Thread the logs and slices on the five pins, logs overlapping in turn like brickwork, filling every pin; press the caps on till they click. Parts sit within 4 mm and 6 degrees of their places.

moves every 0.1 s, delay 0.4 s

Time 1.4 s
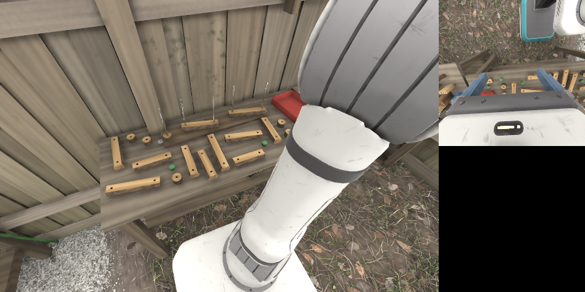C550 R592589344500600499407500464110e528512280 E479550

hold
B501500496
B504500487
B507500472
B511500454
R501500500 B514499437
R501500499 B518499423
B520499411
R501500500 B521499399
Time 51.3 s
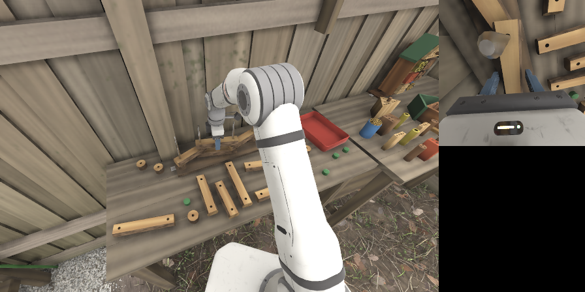C548 R495655392501600499515499401058e520544320 E516548

R495448492
R489452483
R483459473
R477470463
R474481458
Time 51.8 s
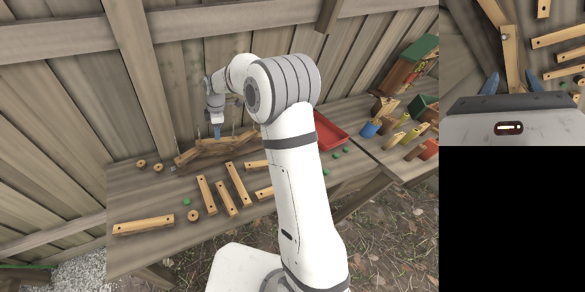C548 R495636392500600500515500401058e522538314 E516548

R473491456500499497500
R472497456500497494500
R468504459501495491500
R465511464502494489500
R462519474503493487500
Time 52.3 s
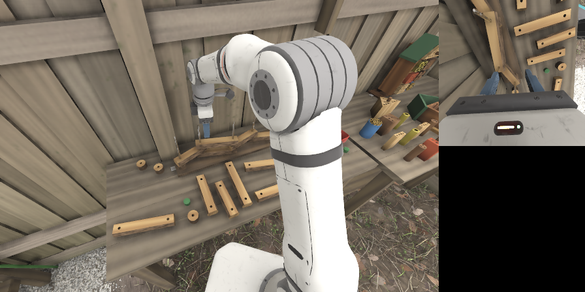C548 R484620375501600500515500401058e521527299 E516548

R460524484503493487500
R459529495503493488500
R460532503503493488500
R462535511504493489500
R464535516504494490500
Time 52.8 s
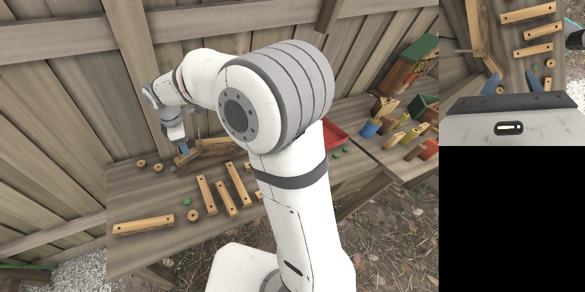C548 R467625357520598505525500403058e512526290 E516548

R465535518503496493500
R465535519502498496500
R466535518
R469532516500499500500
R477524512
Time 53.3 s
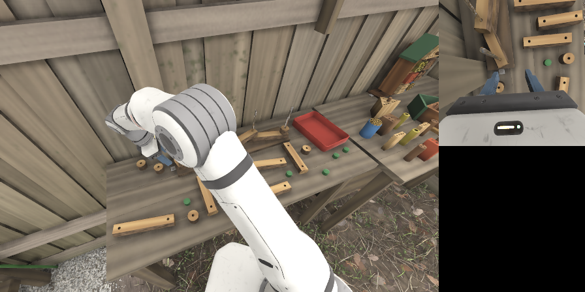C548 R447642361538591514535500406058e489543298 E516548

R485515508
R493506504
hold
hold
hold
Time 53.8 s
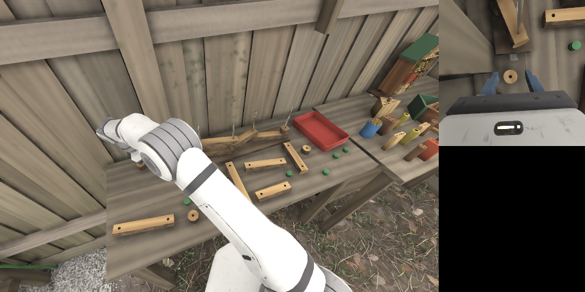C548 R432657369540590515537499407058e475565306 E516548

R500507500500500500496
R500515500
R500527500
R500532500
R500529500
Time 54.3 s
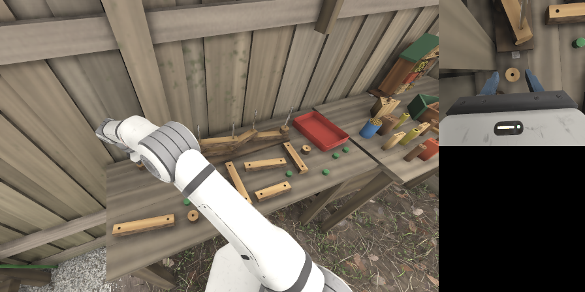C548 R431658370540590516537500407058e474568307 E516548

R500520500
R500509500
R500502500
hold
hold
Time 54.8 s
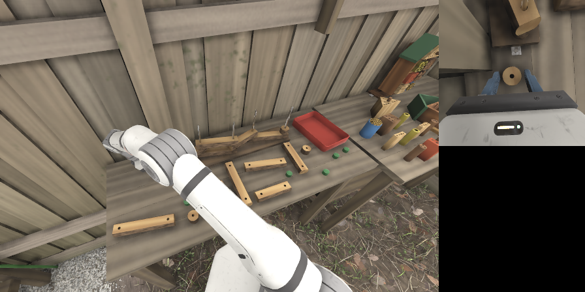C548 R431672370540590515537500407054e471575308 E516548

R500500500500500500473
hold
hold
hold
hold
hold
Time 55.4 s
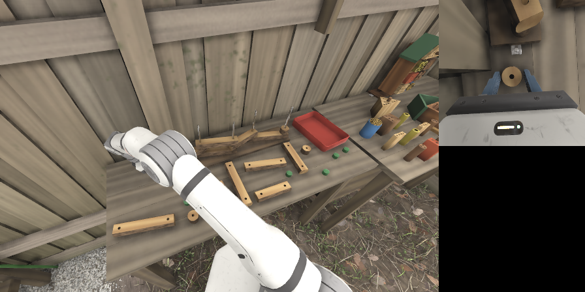C548 R431673370540590516537500407047e471576309 E516548

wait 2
R500492500
R500483500
R502469499
R504458497
R508449494
R512447490
